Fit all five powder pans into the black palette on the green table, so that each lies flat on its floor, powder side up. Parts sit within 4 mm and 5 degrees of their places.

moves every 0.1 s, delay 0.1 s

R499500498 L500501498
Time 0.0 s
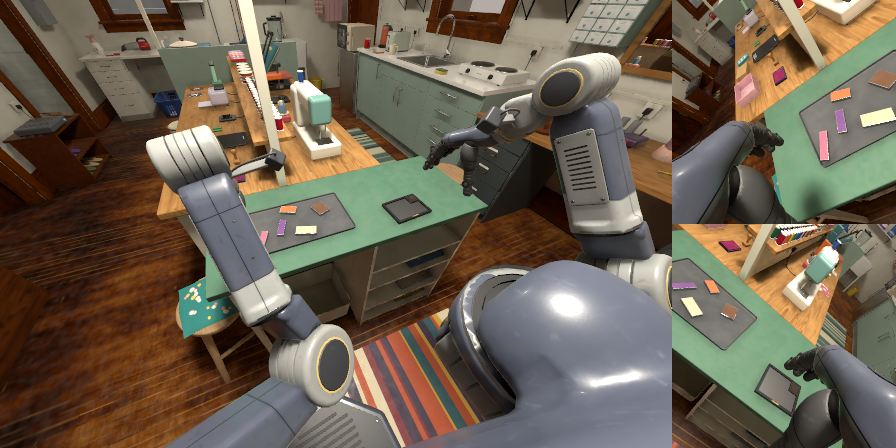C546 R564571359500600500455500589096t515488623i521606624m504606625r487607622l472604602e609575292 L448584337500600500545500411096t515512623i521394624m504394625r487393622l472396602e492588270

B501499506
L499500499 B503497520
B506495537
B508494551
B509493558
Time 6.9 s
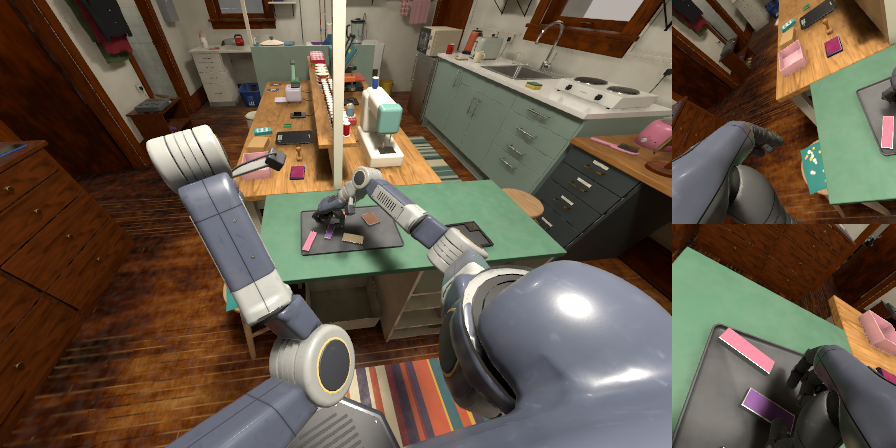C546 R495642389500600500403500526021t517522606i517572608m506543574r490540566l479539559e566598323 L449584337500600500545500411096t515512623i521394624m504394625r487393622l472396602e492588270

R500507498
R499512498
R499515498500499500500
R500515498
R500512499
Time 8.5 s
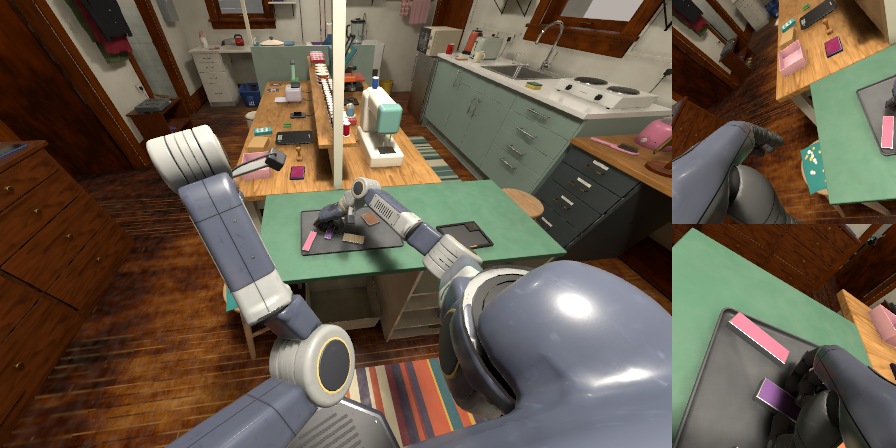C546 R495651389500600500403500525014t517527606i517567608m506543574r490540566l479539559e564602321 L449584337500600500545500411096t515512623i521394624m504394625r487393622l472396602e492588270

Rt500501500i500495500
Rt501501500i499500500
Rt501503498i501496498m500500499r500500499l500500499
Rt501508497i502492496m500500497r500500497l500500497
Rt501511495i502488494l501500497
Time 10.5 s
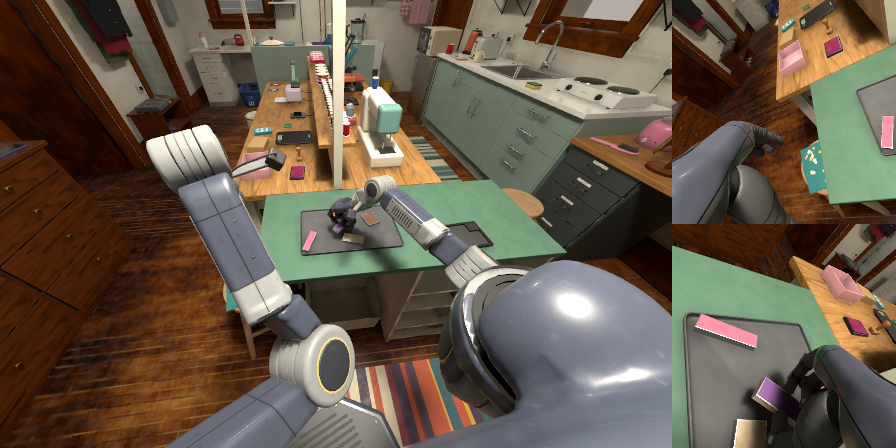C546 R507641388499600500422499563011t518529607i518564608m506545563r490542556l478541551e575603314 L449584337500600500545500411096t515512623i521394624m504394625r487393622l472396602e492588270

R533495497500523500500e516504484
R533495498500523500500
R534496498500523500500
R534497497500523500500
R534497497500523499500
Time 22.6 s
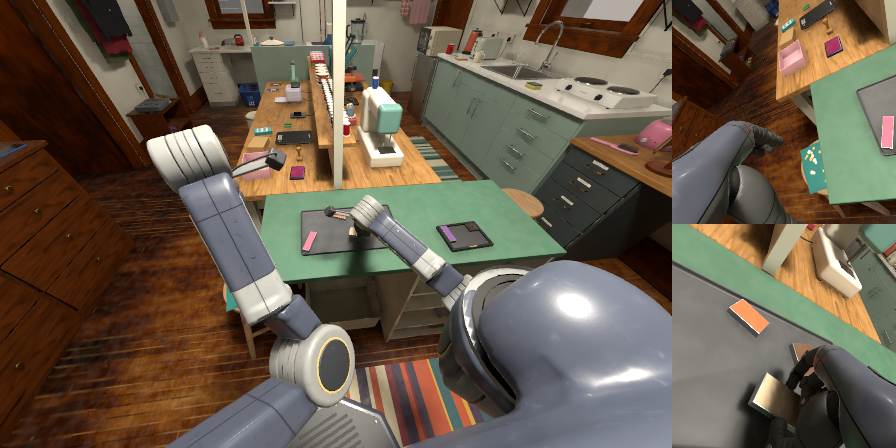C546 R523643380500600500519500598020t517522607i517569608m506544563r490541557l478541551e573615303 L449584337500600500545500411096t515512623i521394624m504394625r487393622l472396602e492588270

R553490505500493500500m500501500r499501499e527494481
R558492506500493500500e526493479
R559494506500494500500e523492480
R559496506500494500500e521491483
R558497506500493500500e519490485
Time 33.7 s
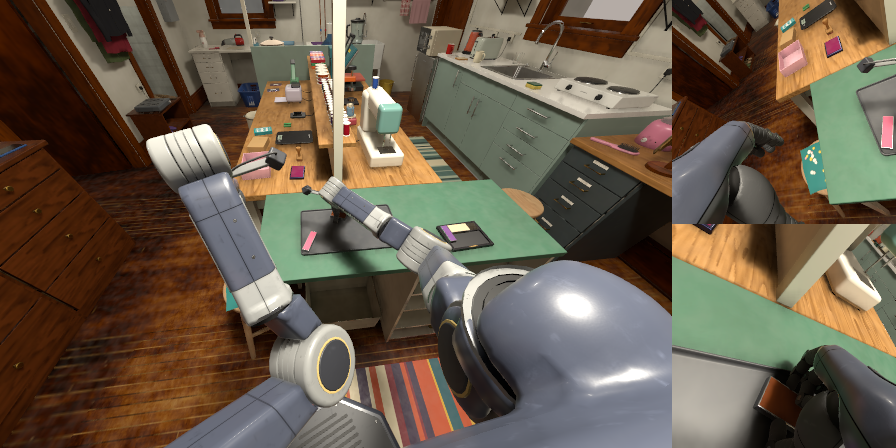C546 R504651411500600500531500595020t517522607i517570607m506543573r490540565l479539559e549600326 L449584337500600500545500411096t515512623i521394624m504394625r487393622l472396602e492588270

Rt501511496i502488495m500500497r500500497
Rt501513496i502487495m500500497r500500497l501500498
Rm500500497l501501498
Rm500500497r500500497l500501498
hold
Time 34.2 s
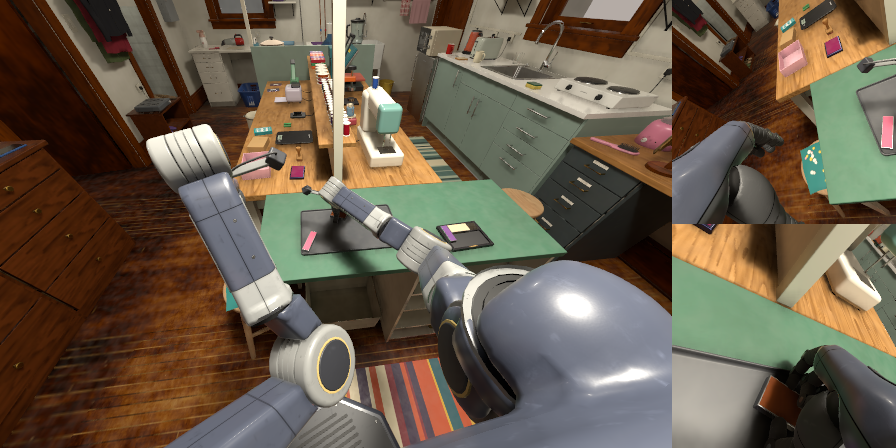C546 R504651411500600500531500595019t517523607i518570607m506543568r490540561l479540555e549600326 L449584337500600500545500411096t515512623i521394624m504394625r487393622l472396602e492588270

R500499499m500500497r500501497l500500498
R500495499
R501489498m500500497r500501497l500501498
R508484496500499500500
R517481494500497500500e519496499
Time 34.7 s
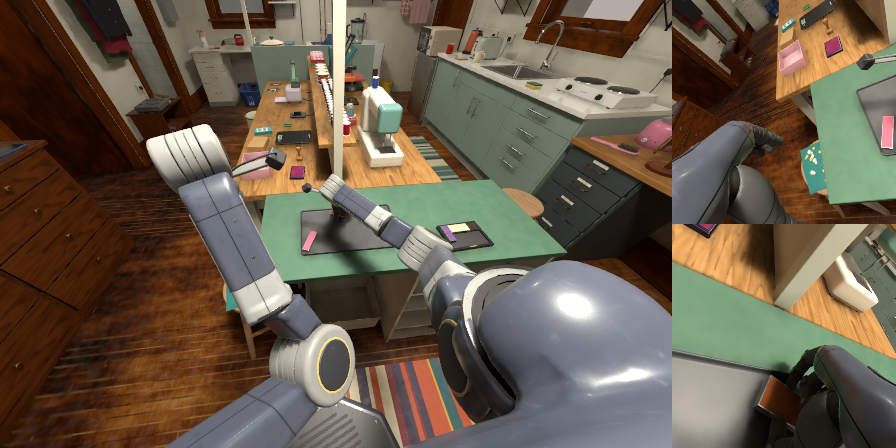C546 R505648410500600500531500595019t517523607i518570607m506543564r490541557l478541552e550600326 L449584337500600500545500411096t515512623i521394624m504394625r487393622l472396602e492588270

R530482491500495500500m500501499r500501499l500501499
R541485489500493500500
R550489486499493500500
R555491484499493500500e541507475
R557493483500493500500e540506472
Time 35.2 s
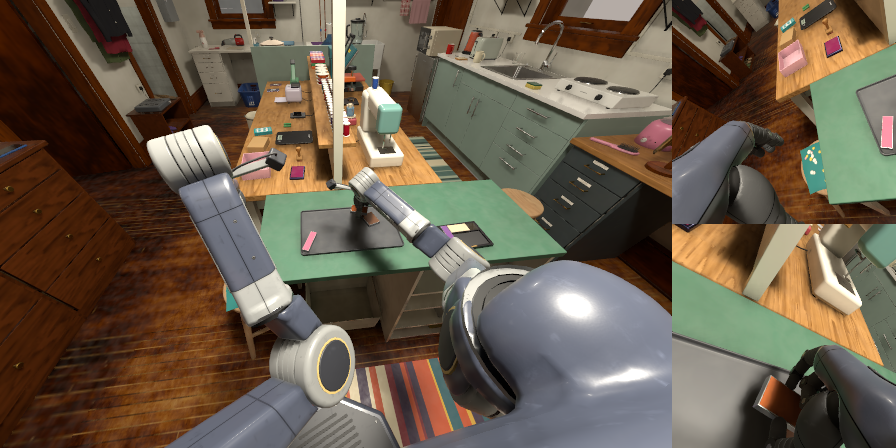C546 R526640405500600500521500598020t517523607i518570607m506544563r490542556l478542551e567602320 L449585337500600500545500411096t515512623i521394624m504394625r487393622l472396602e492588270

R558495483500493500500e536506470
R558497483500493500500e531505469
R558497484500493500500e527503470
R557498484500493500500e524501471
R558499483500493500500e521499472
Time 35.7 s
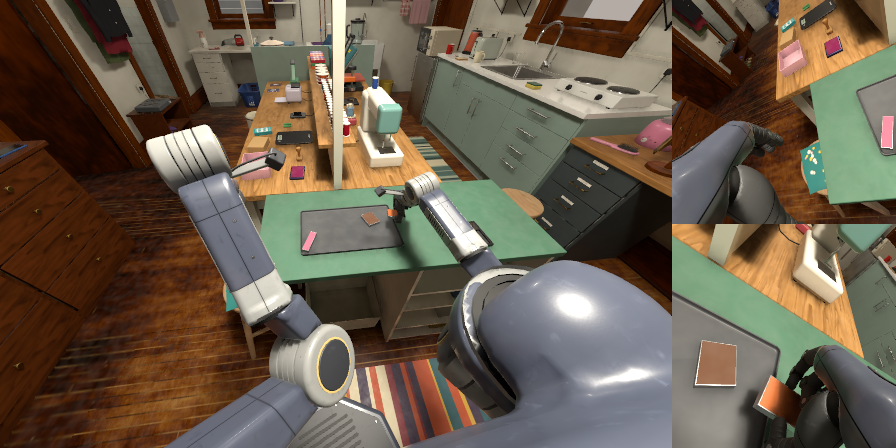C546 R558637396500600500507500600020t517523607i518570607m506544563r490542556l478542551e586606302 L448584337500600500545500411096t515512623i521394624m504394625r487393622l472396602e492588270

R558500483500493500500e518498474
R558502483499493499500e516497477
R558503484499493499500e514495480
R557504484500493500500e512494483
R552505485500493500500e510494487
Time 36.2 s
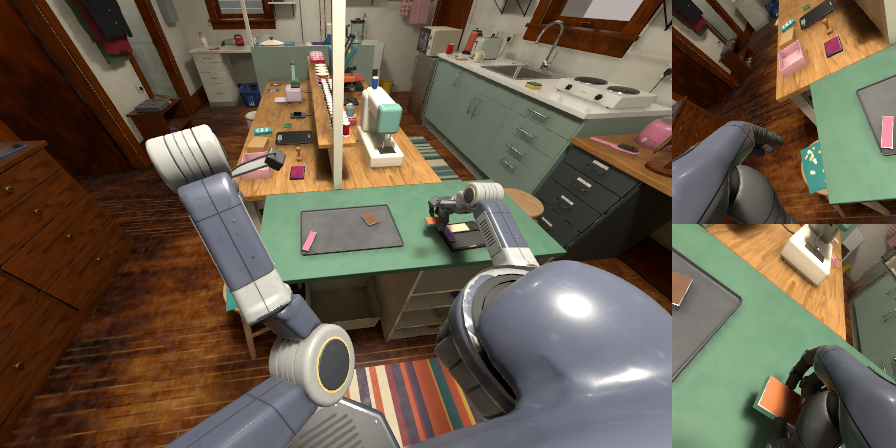C546 R590638388500600500494500600020t517523607i518570607m506544563r490542556l478542551e596605287 L448584337500600500545500411096t515512623i521394624m504394625r487393622l472396602e492588270

R546506487500493500500e508493492
R537508489500495500500e505494496
R528509491500496499500e503496498
R517509494e502498500
R509508496
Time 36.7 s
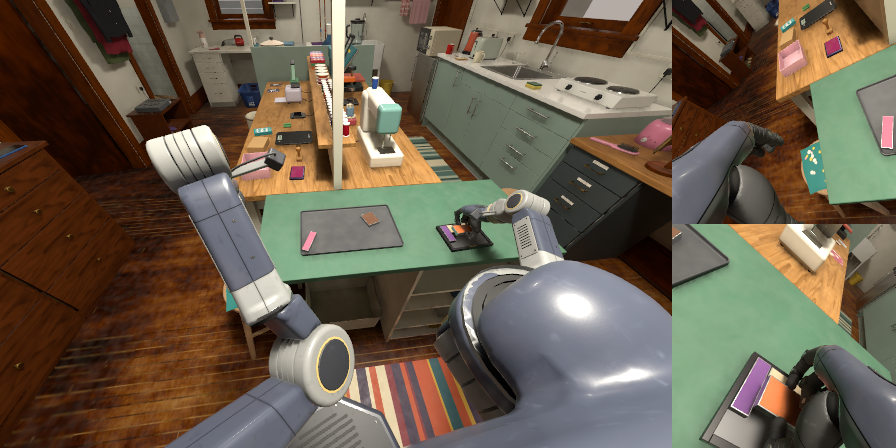C546 R611643382500600500484500599020t517523607i518570607m506544563r490542556l478542551e599603282 L448584337500600500545500411096t515512623i521394624m504394625r487393622l472396602e491588270

R503505498
hold
R500500499501499500500
hold
R500499498500500500500
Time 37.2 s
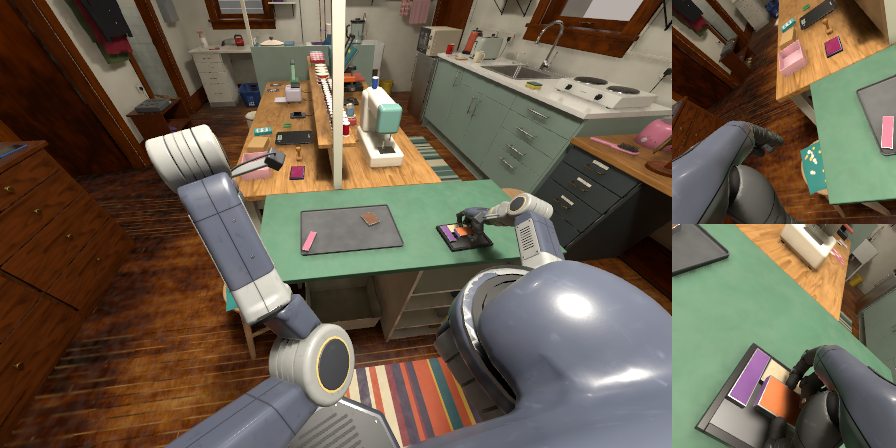C546 R613644381500600500483500598020t517523607i518570607m506544563r490542556l478542551e599603282 L448584337500600500545500411096t515512623i521394624m504394625r487393622l472396602e491588270

hold
R499500499501500500500
R500504498505501500500
R500507497509501500500
R500509497508500501500
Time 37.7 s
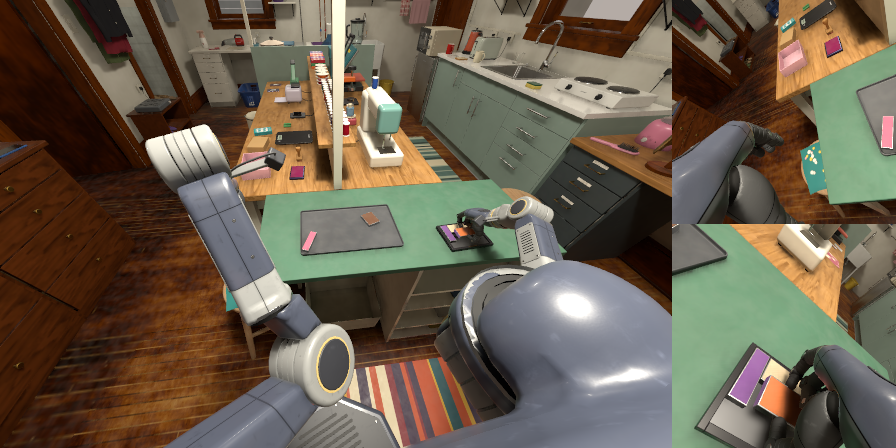C546 R613645381500600505484495599020t517523607i518570607m506544563r490542556l478542551e599605281 L448584337500600500545500411096t515512623i521394624m504394625r487393622l472396602e491588270

R500508498506500501500
R500507498
R499504499
R498502500
R497500500
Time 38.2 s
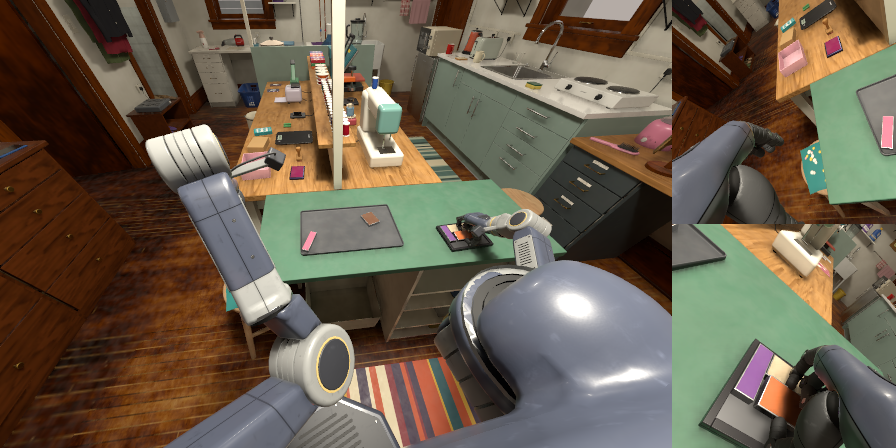C546 R613649381499599512484488598020t517523607i518570607m506544563r490542556l478542551e596610277 L448584337500600500545500411096t515512623i521394624m504394625r487393622l472396602e491588270

R497500500
R497500500
hold
R499500499
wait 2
Rt501506498i501493498
Rt501500500i500499500
Rt500498500i500501500
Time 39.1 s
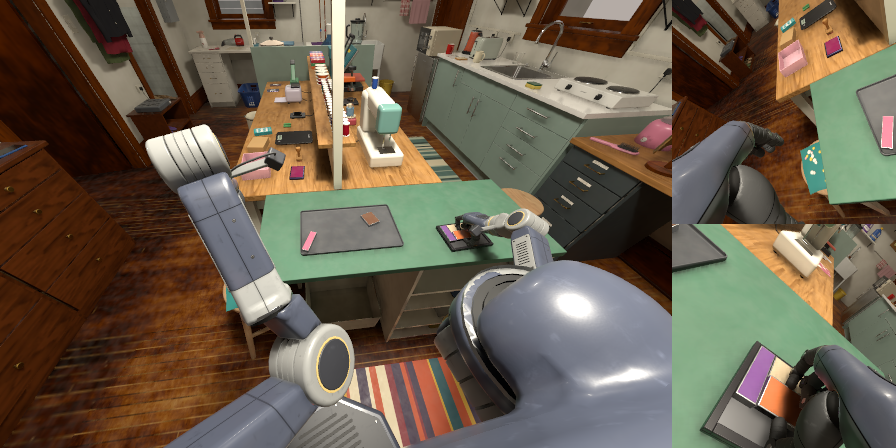C546 R612649382499599512484488598020t517523607i518570608m506544563r490542556l478542551e595610278 L448584337500600500545500411096t515512623i521394624m504394625r487393622l472396602e491588270

Rt500497500i500503500
Rt499496500i500504500
hold
Rt499499500i499502500m500499505r500499502l500500502
Rm500498507r500498506l501498505
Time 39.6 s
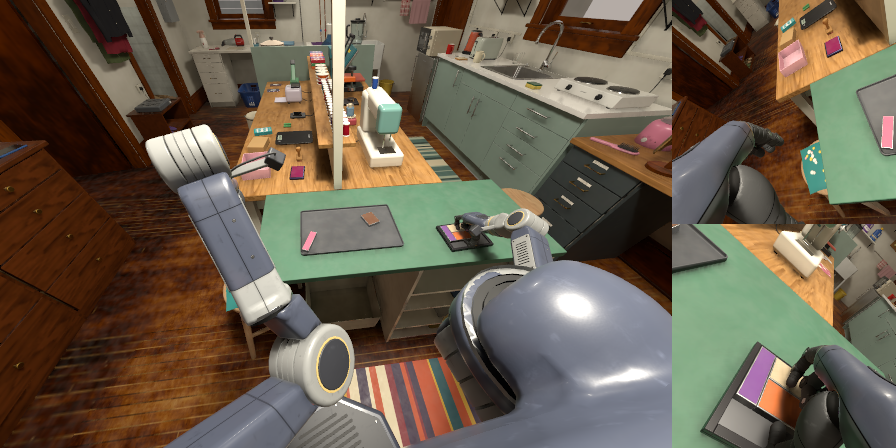C546 R612649382499599512484488598026t516518607i517574608m506544564r490542556l478542551e595610278 L448584337500600500545500411096t515512623i521394624m504394625r487393622l472396602e491588270

Rm500499509r500500505l501497506
Rm500500506r500499503l500499503
R500499499m500501504r500500502l500500502
Rr500500502l500500502
Rr500500502
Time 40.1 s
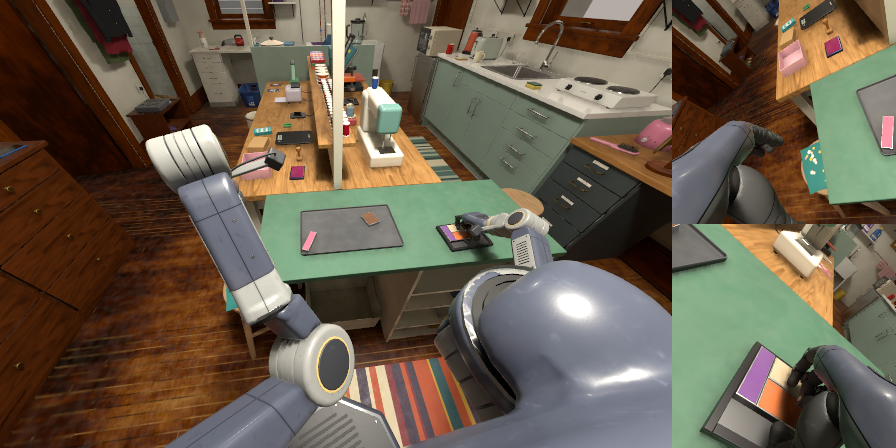C546 R612649382499599512484488598026t516519607i517574608m506543573r490540562l478540557e595610278 L448584337500600500545500411096t515512623i521394624m504394625r487393622l472396602e491588270

Rm500500501r500500502
Rr500500502l500500501
R499497498r500500502
R499492498
R495486499500498500500l501499501
R485482499500495500500
R472482498500492499500e503496500
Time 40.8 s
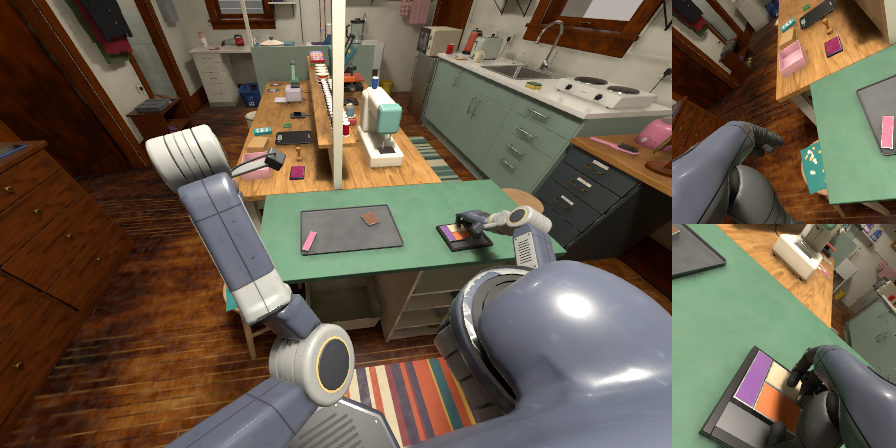C546 R611645382499599512483488598026t516519607i517574608m506543574r490540566l478540559e596609278 L448584337500600500545500411096t515512623i521394624m504394625r487393622l472396602e491588270

R459486497500488499500e501498500
R448489496499486499500e498501502
R440491497499486499500e496503505
R437493497499486499500e496503508
R436495496499485499500e495502512
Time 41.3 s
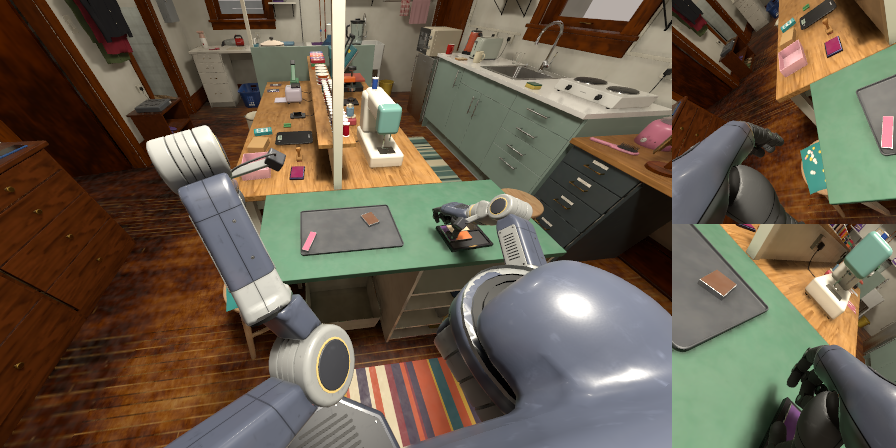C546 R587638381499599511462489592026t516519607i517574608m506543574r490540566l479539560e596609278 L448585337500600500545500411096t515512623i521394624m504394625r487393622l472396602e491588270

R436497496499485499500e495500515
R435498497499486499500e494499519
R435498497499486499500e493498522
R436499496499485499500e491497525
R436500496498485499500e489496528
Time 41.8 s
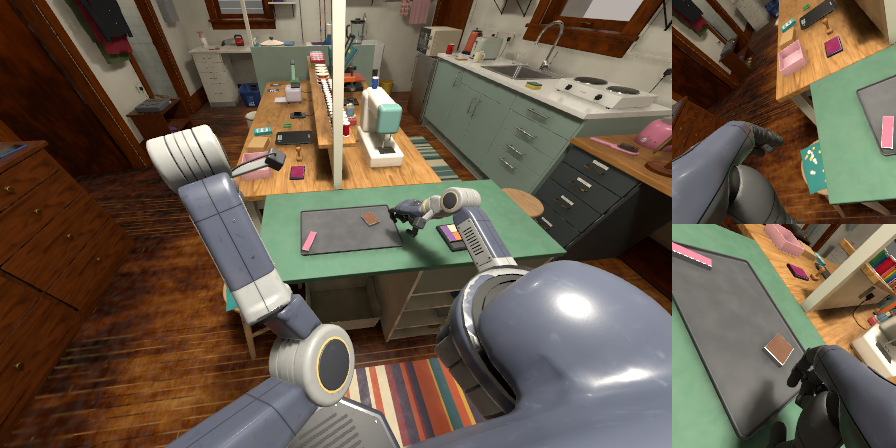C546 R552636380499600508437493578026t516519607i517574608m506543574r490540566l479539560e592610286 L448584337500600500545500411096t515512623i521394624m504394625r487393622l472396602e492588270

R435501496498486500500e487494531
R436502496499486500500e484493532
R436503497499486499500e480493534
R436504497499486499500e475492535
R436505496498486500500e471491535
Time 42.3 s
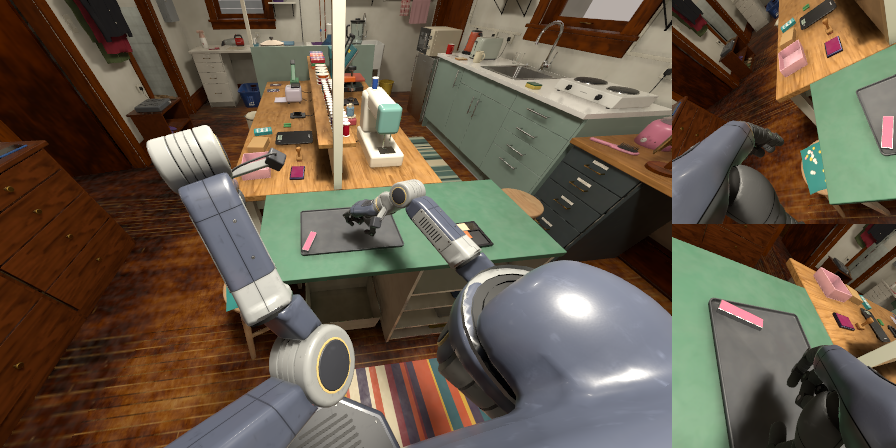C546 R516636378499600505418497557026t516519607i517574608m506543574r490540566l479539560e584607304 L448584337500600500545500411096t515512623i521394624m504394625r487393622l472396602e492588270

R439506496498486500500e469490532
R445508497499486499500
R455508497499487500500
R464509497499491500500
R475510498500494500500
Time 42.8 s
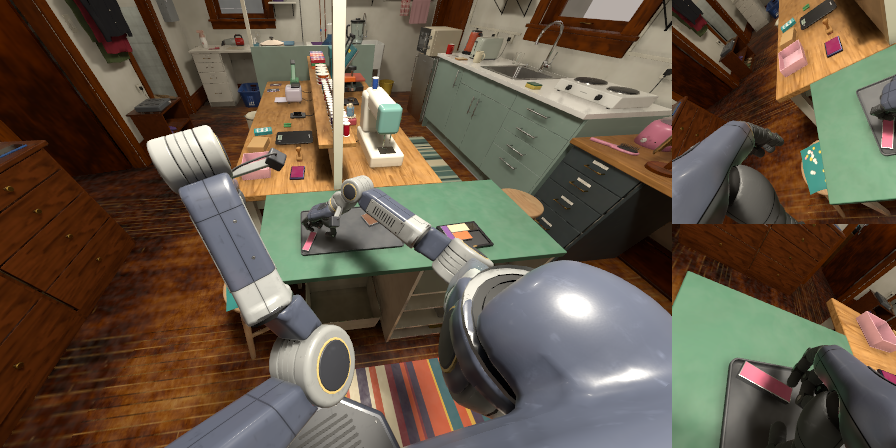C546 R485640377500600500406500534026t516519607i517574608m506543574r490540566l479539560e567602320 L449585337500600500545500411096t515512623i521394624m504394625r487393622l472396602e492588270

R486510498500496500500
R494507498
R497503499
hold
hold
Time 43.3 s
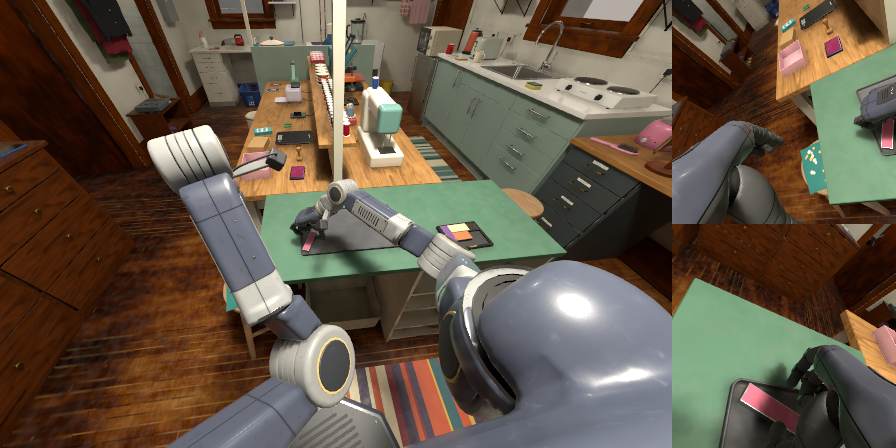C546 R477644377501600500404501528026t516519607i517574608m506543574r490540566l479539560e561602322 L449584337500600500545500411096t515512623i521394624m504394625r487393622l472396602e492588270

hold
R501505498t500501499i500498499
R502510498t501506499i501494499m500500498r500500499l500500499
R502512498t500502500i500498500m500501500r499500500l500501500
R502512499t501506499i501495499m500500498r500500498l500501498
R501510499t500498500i499500500m500500501r500500501l500500501
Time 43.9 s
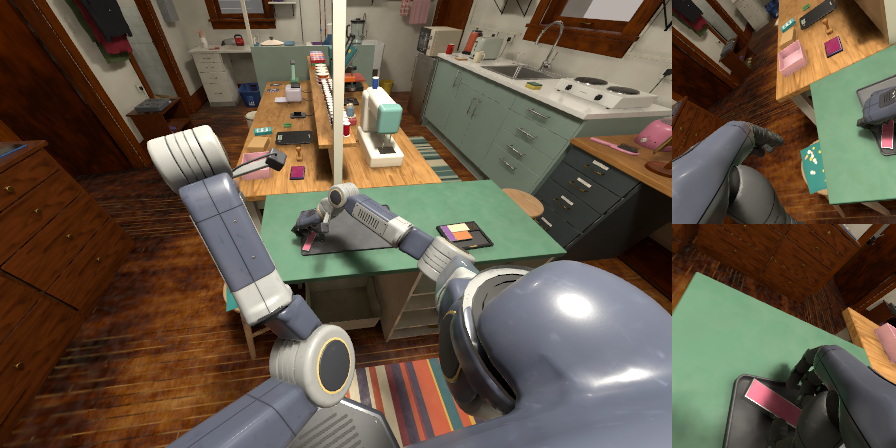C546 R478648377500600500404501528020t516522606i517570607m506544573r490540565l479539559e561604321 L449584337500600500545500411096t515512623i521394624m504394625r487393622l472396602e492588270

R500507498t500502499i500496499m500500499r500500499l500500499
R499505498t500498501i500503501m500500502r500500501l500499501e501499501
R499503499m500500501e501498501
Rr500500501e500498501
hold
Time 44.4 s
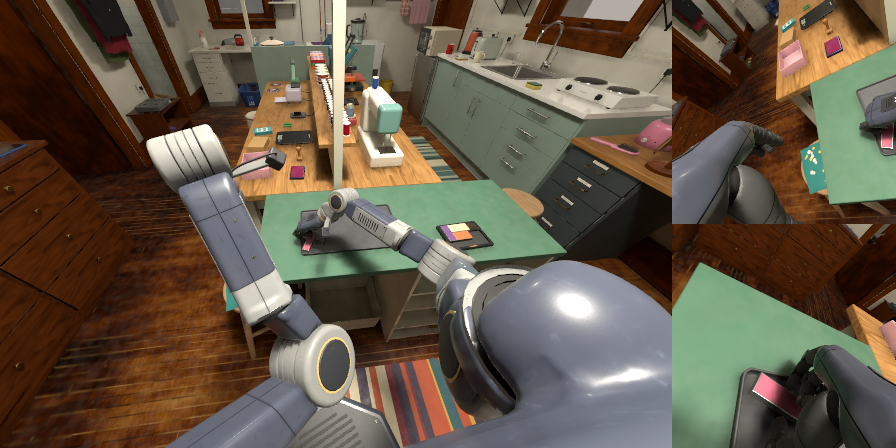C546 R478651377500600500404500528020t517522606i517570607m506544574r490540565l478539559e561604321 L449584337500600500545500411096t515512623i521394624m504394625r487393622l472396602e492588270

hold
Rt501505500i500496501
hold
Ri500495500
R500501499t500502500i501495500
Rt500502500i501494500
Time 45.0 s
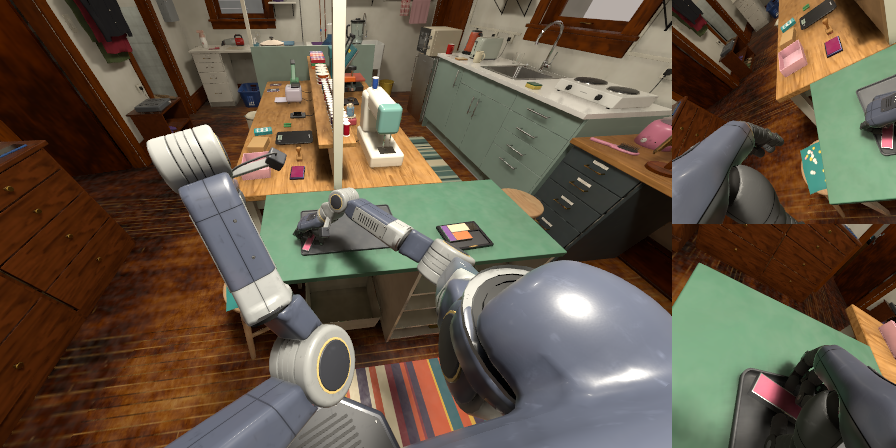C546 R478651377500600500404500528015t518526607i517568608m506544574r490540566l478539559e561604321 L449584337500600500545500411096t515512623i521394624m504394625r487393622l472396602e492588270

hold
Ri500499500
Rt500503498i501496497m500500499r500500499l501501499
Rt500508496i501491495m500500497r500500497l501501498
Rt501511495i502488494l501500497
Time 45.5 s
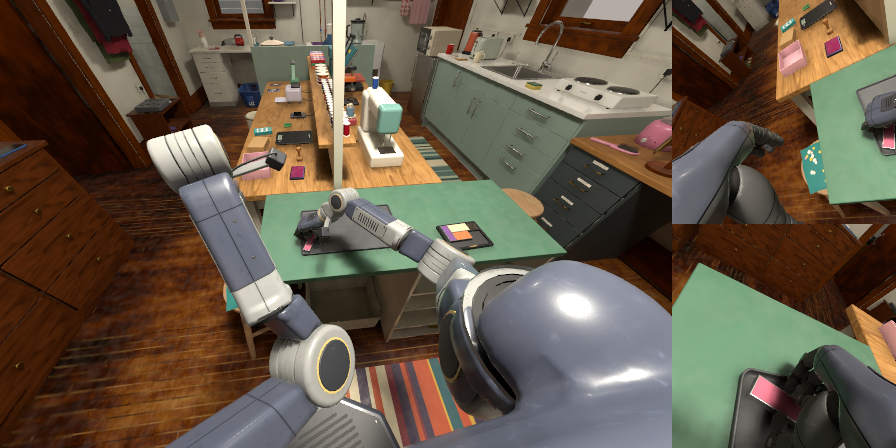C546 R478651377500600500404500528012t517528607i518564608m506544574r490540566l479539559e561604321 L449584337500600500545500411096t515512623i521394624m504394625r487393622l472396602e492588270

Rm500500497r500500497l501500497
Rt501512495i502487494m500500497r500500497
Rm500500497r500500497l500500498
Rm500500497r500500497l500500498
hold
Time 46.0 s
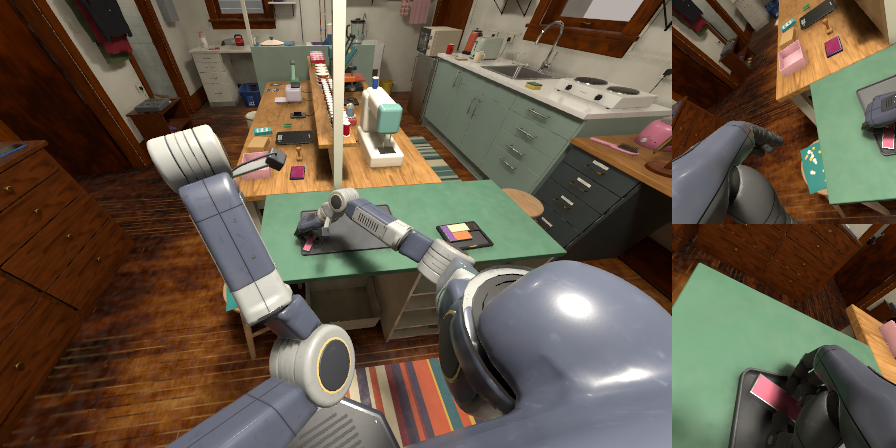C546 R478651377500600500404500528010t518529606i518564608m506544569r490540561l479539555e561604321 L449584337500600500545500411096t515512623i521394624m504394625r487393622l472396602e492588270

R500498499m500500497r500501497l500501498
R500492499
R505486499500502501500
R514482498500505501500m500501497r500501498l500501498
R527482498500508500500
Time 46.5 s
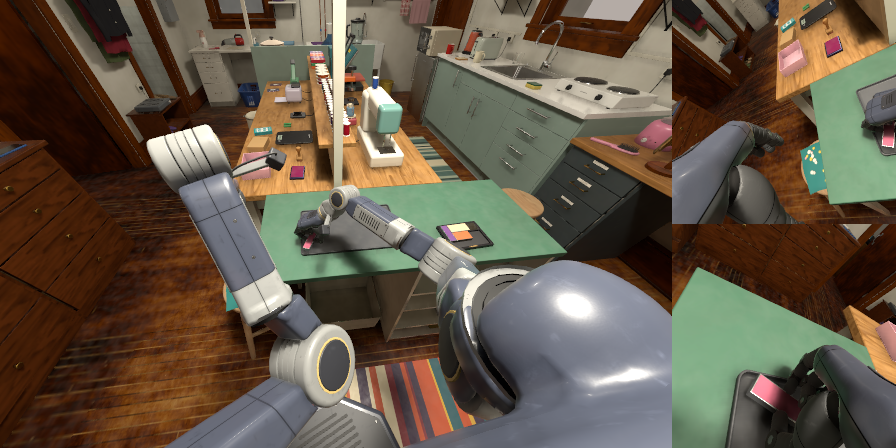C546 R479648377500600500404500529010t518529607i518564608m506544565r490541558l479540553e563604320 L449584337500600500545500411096t515512623i521394624m504394625r487393622l472396602e492588270

R539485498500511499500
R550489497500514500500i503486493r499501499l500501499e533503479
R558491497500514500500
R562492498500514500500
R562494498500514500500
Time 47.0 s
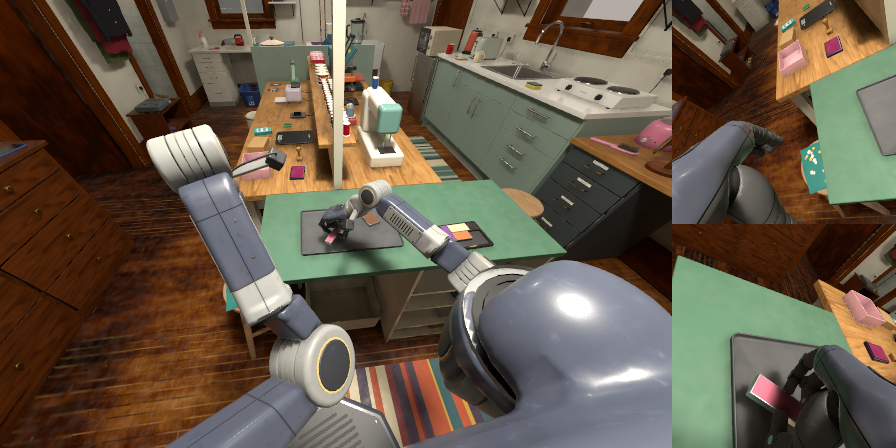C546 R502640376500600500413499549011t518529607i518563608m506545563r490542556l478542551e578606310 L449584337500600500545500411096t515512623i521394624m504394625r487393622l472396602e492588270

R562496498500514499500e524502470
R562497497499514499500e522500471
R563497497499514499500e518501472
R563499497499514500500e515501473
R563500498500514500500e513500475
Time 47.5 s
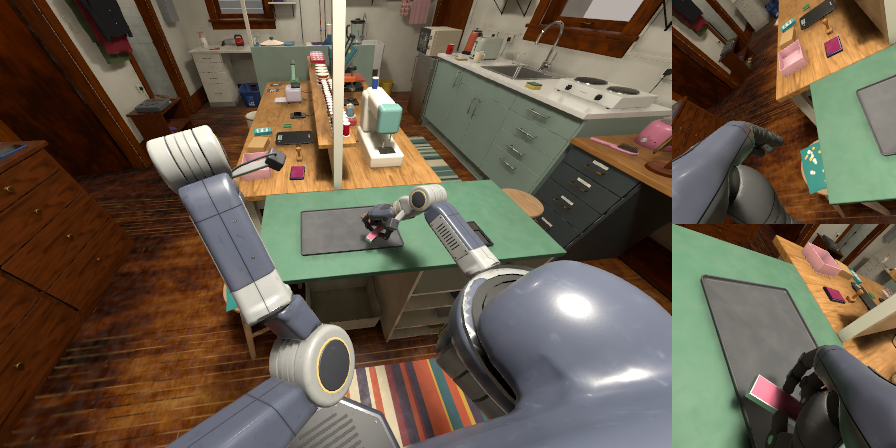C546 R537638375500600500430500571010t518529607i519563608m506545563r490542556l478542551e590609292 L448585337500600500545500411096t515512623i521394624m504394625r487393622l472396602e492588270

R563500498500514499500e511499478
R563500498500514499500e509498481
R563501498500514499500e508496484
R563503497500514500500e508495487
R562504497500514500500e508495489
